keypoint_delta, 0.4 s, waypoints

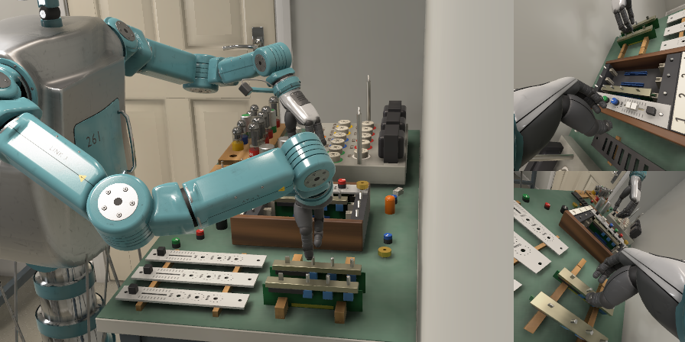R 63 550 1061, 0 100 0, 22 0 98, 32, tips 15 23 125, 24 70 125, 7 70 125. L 75 509 1432, 0 100 0, -67 0 74, 25, tips 15 -26 125, 24 -67 126, 6 -67 126. Base. Camera 643, -2 36 93, 100 6 0

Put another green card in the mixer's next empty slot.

R500536500499500496501500504t500500500i500501500m500500500 L500500500497500503503500497t500500500i500500500m500500500 B500500500
